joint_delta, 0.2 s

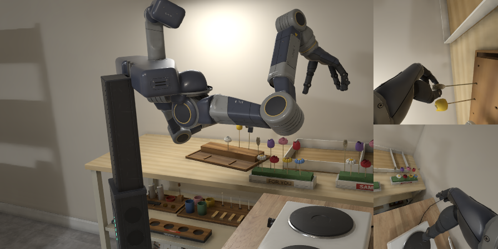R joints 55 96 -41 94 73 -110 34, 486 -293 495, 1 1 -100, 100 -8 1, 96, tips 15 -12 123, 21 106 124, 4 106 125, -13 107 122, -28 104 102. L joints 51 43 -54 74 -15 -59 -2, 607 500 173, 4 77 -64, -100 -2 -9, 3, tips 15 -34 125, 16 -60 125, 6 -44 67, -10 -40 59, -21 -40 53. Torso joints 706. Base. Camera -286 -1393 743, 27 93 -25, 95 -30 -7

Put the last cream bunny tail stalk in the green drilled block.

L500500500500500500500497t501487496i502511496m500500498r500499498l500500499 B500500500
